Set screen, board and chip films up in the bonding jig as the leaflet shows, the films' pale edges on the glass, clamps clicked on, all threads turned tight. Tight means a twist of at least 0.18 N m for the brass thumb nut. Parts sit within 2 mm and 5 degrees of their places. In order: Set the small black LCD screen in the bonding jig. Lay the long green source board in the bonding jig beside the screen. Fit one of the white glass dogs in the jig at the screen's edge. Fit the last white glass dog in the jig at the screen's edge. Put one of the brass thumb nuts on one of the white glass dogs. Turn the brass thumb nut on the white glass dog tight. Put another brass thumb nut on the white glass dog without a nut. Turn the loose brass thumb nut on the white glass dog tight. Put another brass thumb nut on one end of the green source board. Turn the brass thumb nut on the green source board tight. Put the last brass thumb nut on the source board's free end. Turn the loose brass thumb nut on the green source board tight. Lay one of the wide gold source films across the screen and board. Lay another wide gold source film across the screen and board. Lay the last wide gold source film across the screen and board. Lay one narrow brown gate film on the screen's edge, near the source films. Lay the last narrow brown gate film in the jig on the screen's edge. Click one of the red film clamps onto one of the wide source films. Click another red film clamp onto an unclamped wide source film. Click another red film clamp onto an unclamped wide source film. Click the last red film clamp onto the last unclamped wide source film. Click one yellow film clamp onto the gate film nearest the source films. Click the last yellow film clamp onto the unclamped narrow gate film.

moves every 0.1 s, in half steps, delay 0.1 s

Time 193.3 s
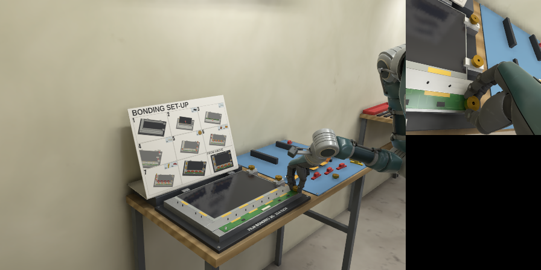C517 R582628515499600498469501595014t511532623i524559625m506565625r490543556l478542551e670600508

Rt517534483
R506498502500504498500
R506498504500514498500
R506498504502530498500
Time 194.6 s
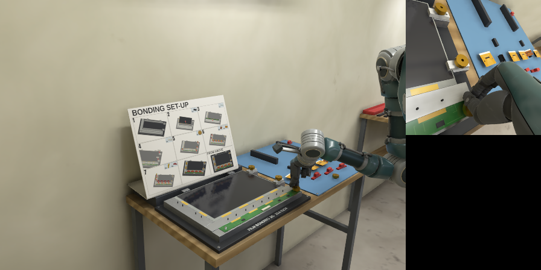C517 R581627517499600500509500600000t527554617i519556625m505557624r490543556l478542551e660603498

Rt488470507i502514500m501513501r500498508
Rt488467508i501514500m500514501r500499505
Rt486463508i501511501l500500502
Rt484462507m500503501r500500502l500500502
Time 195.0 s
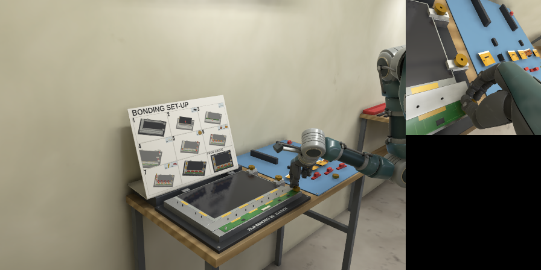C517 R581627516499600500509500600008t528545618i523567625m506569625r490541563l479540556e659603498

Rt482471501
Rt495499500r500500502l500500502
Rt502510500
Rt505513500r500499501
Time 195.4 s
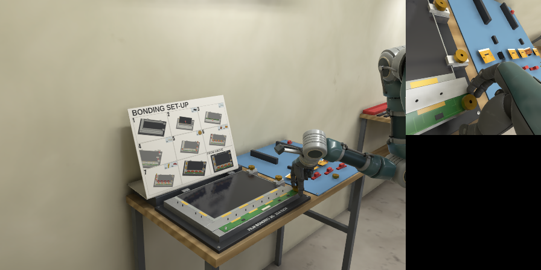C517 R583627515500600499508501600048t510509624i523572626m506572626r490541565l478539558e660603498

Rl501500501
hold
hold
R500500498500484502500
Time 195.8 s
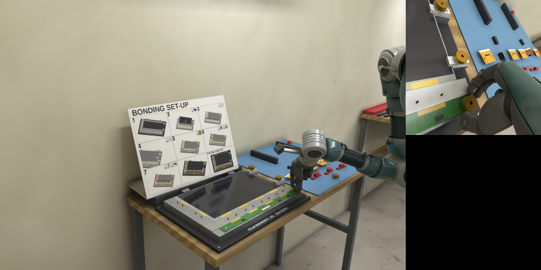C517 R582628515500600499508501600035t514521624i523572626m506572626r490540566l479539559e660603498

R500500498500466502500
R504500500500448500500
R504500498500438500500e549484575
R502498498502432502500e546474601
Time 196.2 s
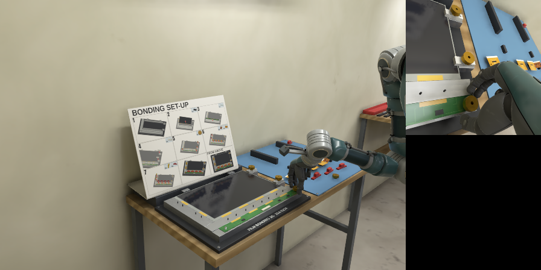C517 R582628515500600499486501599035t515522624i523572626m506572626r490540566l479539559e665602504

R502498498500430502500e541466612
R502500498500432500500
R502500498500438500500
R500498496500450502500
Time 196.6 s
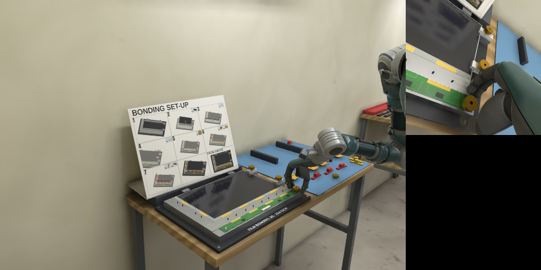C517 R583628515500600499441501581035t515522624i524572626m506572626r490540566l479539559e674595525

R500498498500464502500e512466561
R500500498500480500500
hold
hold
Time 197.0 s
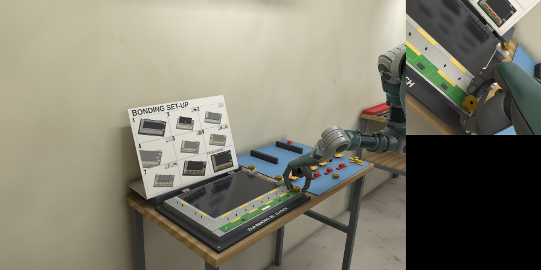C517 R583628515500600499421500561035t515522624i523572626m506572626r490540566l479539559e677589537

hold
Rt500504500i500495500m500494500
hold
Rt500504500i500494500m500494500
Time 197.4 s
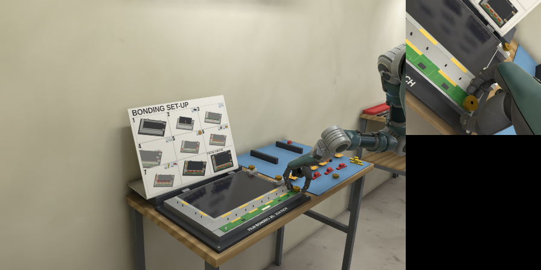C517 R583628515500600499421500561031t515523624i524569626m506569626r490540566l479539559e677589537

Rt500504500i500494500m500494500
Rt500504500i500494500m500494500
Rt500504500i500494499m500499499
Rt500504500i500500499m500500499
